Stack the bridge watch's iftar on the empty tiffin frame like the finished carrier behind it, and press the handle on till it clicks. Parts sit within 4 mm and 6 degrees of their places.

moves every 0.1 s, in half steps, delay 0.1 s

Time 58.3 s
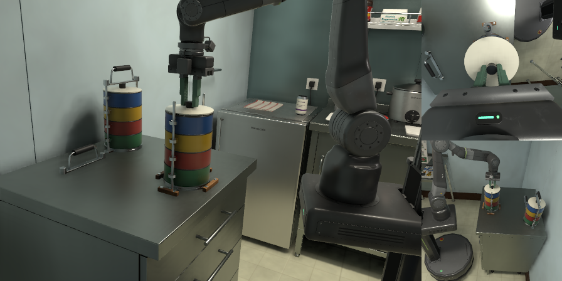C517 R486550481500600500589500455023e568452467

R501500501
hold
R501500501500500500515
hold
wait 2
R501500499
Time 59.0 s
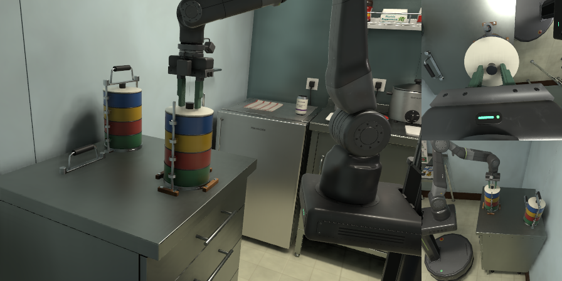C517 R486551481500600500589500455038e568452467

hold
R503496500
R503478500
R500460500499500501503
R490458502
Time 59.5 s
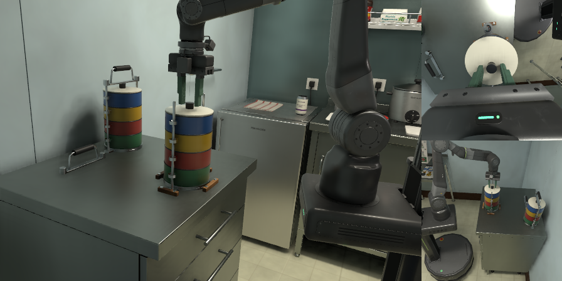C517 R485546481500600499589500455038e569451467

R478468507500500500500
R448478512
R421484517
R405496521
R402508521
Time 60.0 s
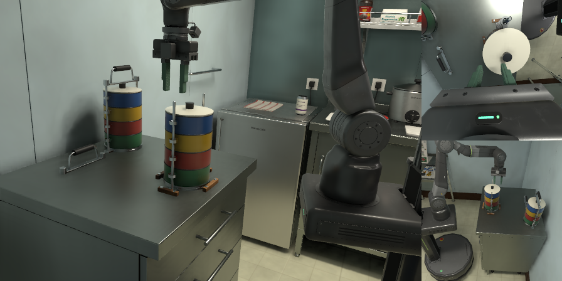C517 R470541484500600499589499455041e556455468

R406524522
R409538522502500504500
R415552522503500508500
R420560519505500510500
R423564519506500511500
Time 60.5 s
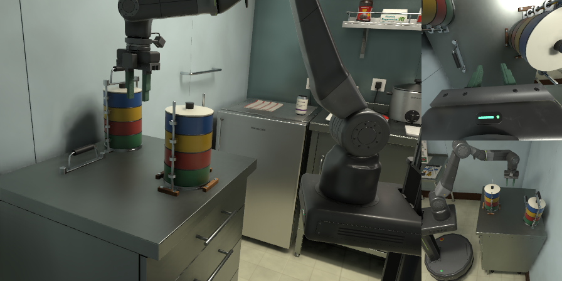C517 R445552490497600501589503455041e534467470

R422564520506500514500
R419562520508500515500
R416558520508500515500
R413556521508500515500
R415556522506500514500
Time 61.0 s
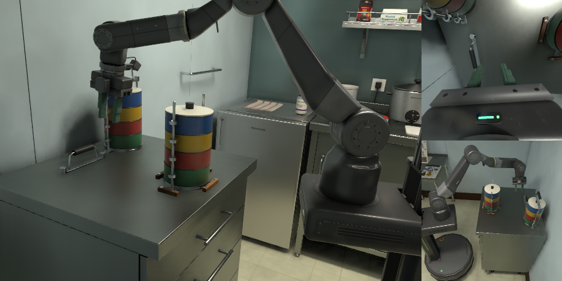C517 R422569495486599508588516456041e517482471

R422564520506500514500
R434570518505500513500
R457564515503500508500
R476548511503500506500
R490526505
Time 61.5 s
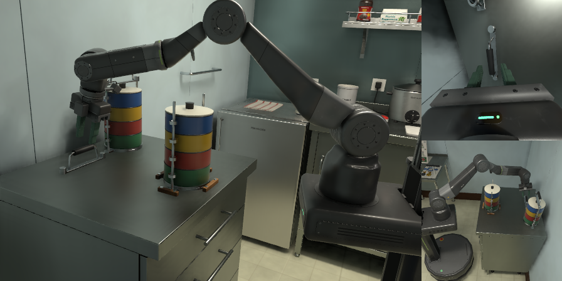C517 R407586500478597511587525457041e505497473

hold
hold
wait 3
R504498498
hold
hold
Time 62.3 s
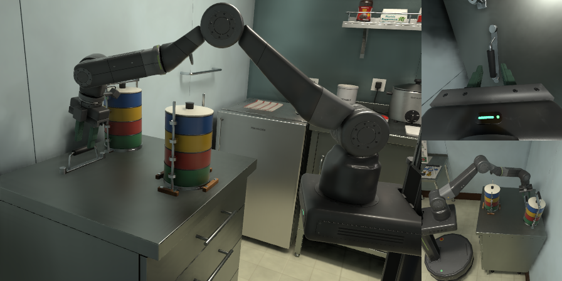C517 R407587500477597512586526457041e505497472

hold
R497518503
R492538506
R489548506
R489540506
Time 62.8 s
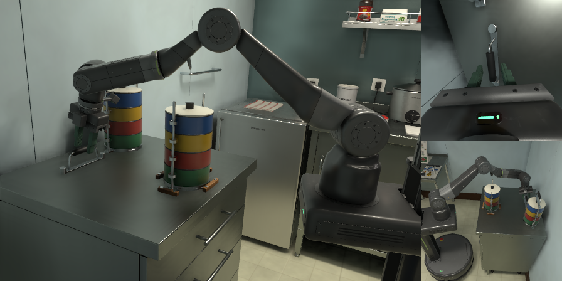C517 R405594500477597512587525457041e502502473

R496524504
hold
hold
R501496499500500500460
R501498499
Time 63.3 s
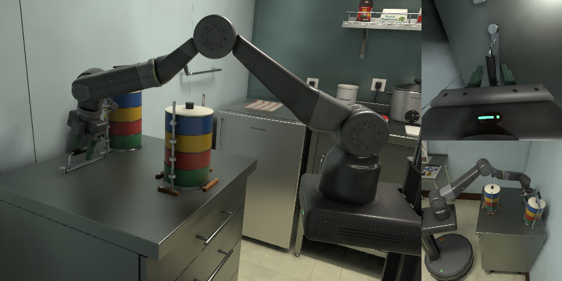C517 R404597501477597512586525457041e501504473

hold
hold
hold
hold
R503494500
R511472497
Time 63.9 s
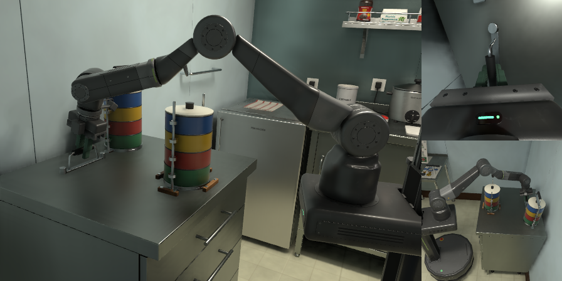C517 R404597501477597512587525457017e501504473

R521444492
R539420484
R556412481
R570412480
R577416481500500500500
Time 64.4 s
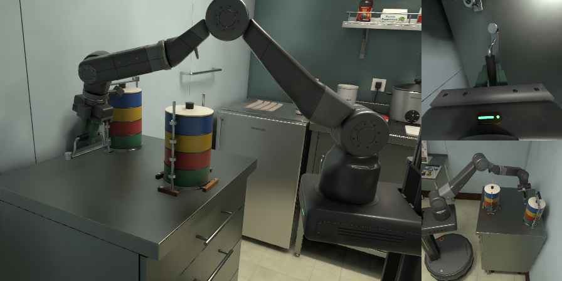C517 R414580497477597512586526457017e513486471

R581418485
R582418494
R579416505
R576414512
R578416507
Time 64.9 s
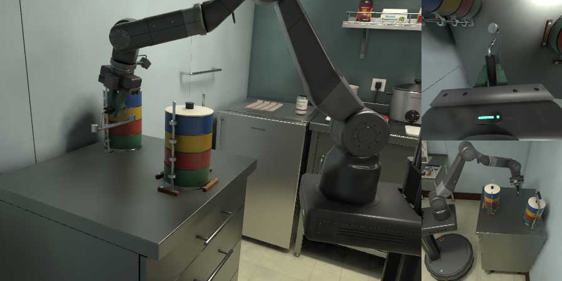C517 R434558496477597512586526457017e535467470

R583422498
R591432486
R597442478
R601452468
R602460460
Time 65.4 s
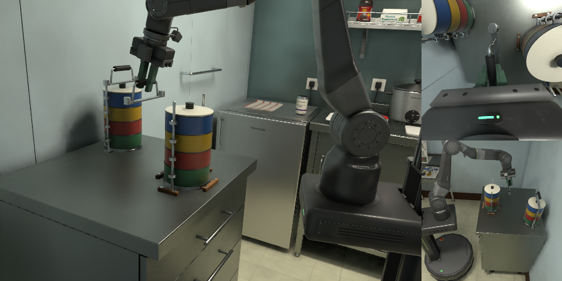C517 R458540493477596512586526457017e561454468

R602466458
R599472458
R582482464
R561492472
R532500483
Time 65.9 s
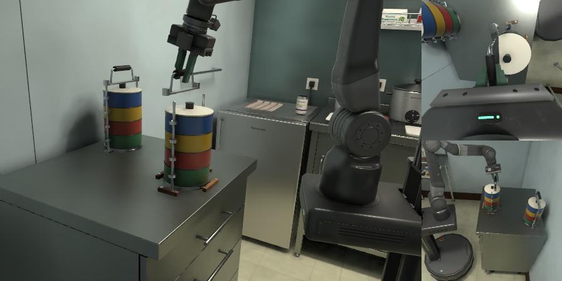C517 R482533483477596512586526457017e584449467

hold
hold
hold
R501498501
hold
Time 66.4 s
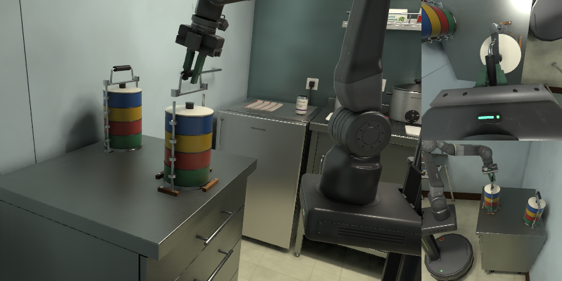C517 R485533482477597512586526457017e585448467

R501504501
R500514500500498503500
R500520500
R503518500
R501516499
R501516499
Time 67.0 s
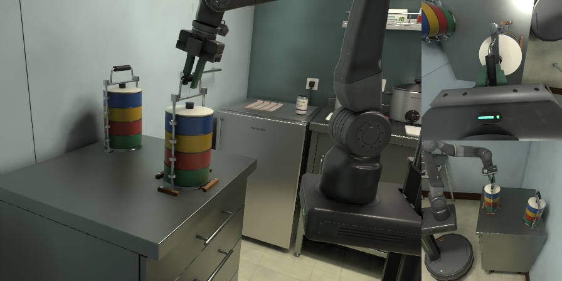C517 R485537482476596512586527458017e585448467

R500518500
R501516501
R503518500
R503526500
R503528500
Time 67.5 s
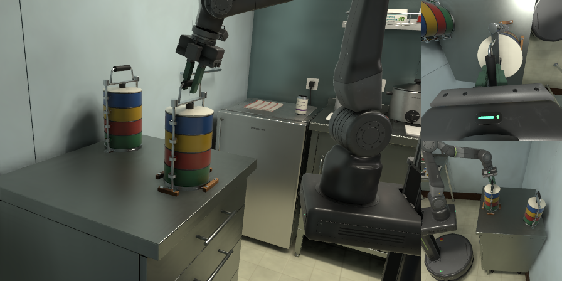C517 R484540482475596512586528458017e584448467

R503528500
hold
R503528500498500496500
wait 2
R503518500
R503510500
R503500500
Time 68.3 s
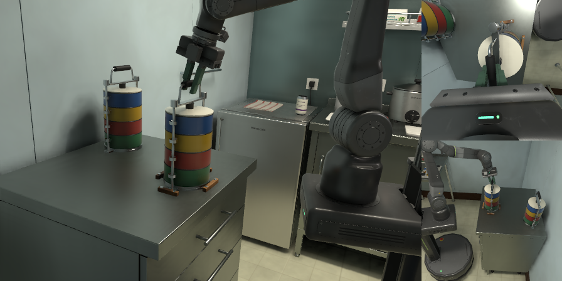C517 R484540482474596511586528458017e584449467

R503494500
R503492500
hold
hold
R503494500500500500527
R504492498500500500540
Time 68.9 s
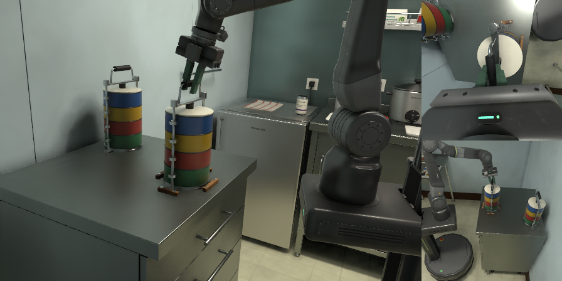C517 R484540482476596511587527458017e584449467

R508472497500500500540
R517448494500500500540
R526430489500500500533
R536418484
R551418477
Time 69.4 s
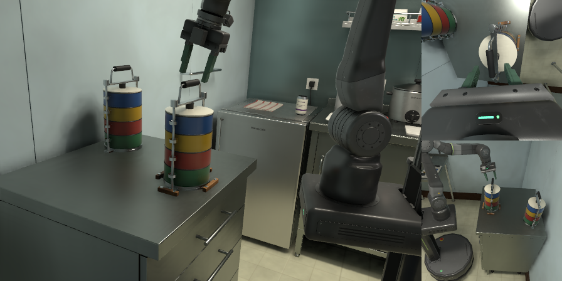C517 R489526479475596511587527458071e593448468

R561430469
R557448474
R543464480
R522482488
R507494495
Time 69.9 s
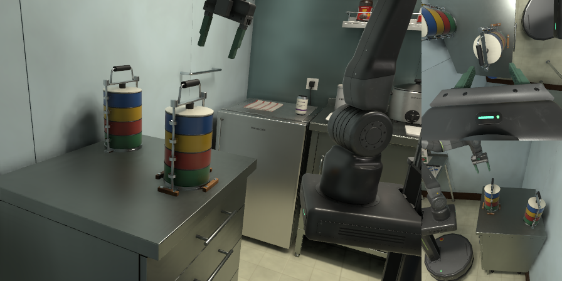C517 R502513473475596511586527458077e608449471

hold
hold
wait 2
R497502500
hold
hold
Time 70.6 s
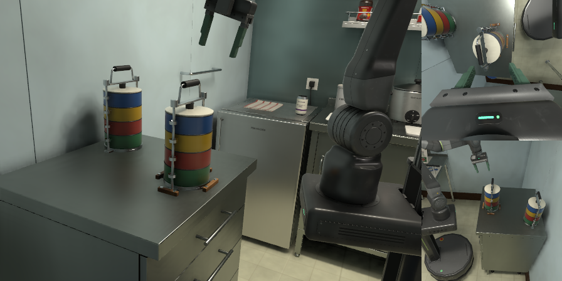C517 R501513473476596511587527458077e607449470

hold
hold
hold
hold
hold
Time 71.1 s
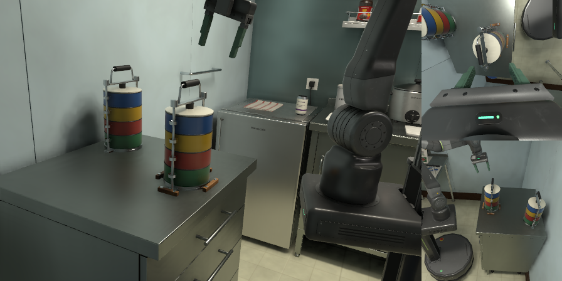C517 R501513473476596511587527458077e607449470

hold
hold
hold
hold
hold
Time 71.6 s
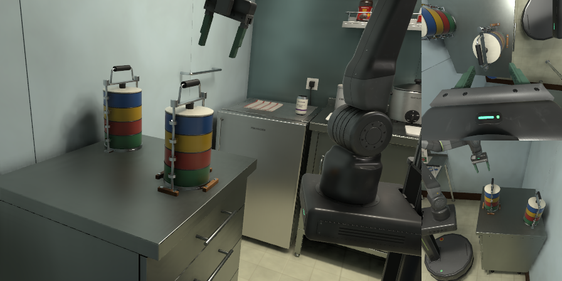C517 R501513473476596511587527458077e607449470

done
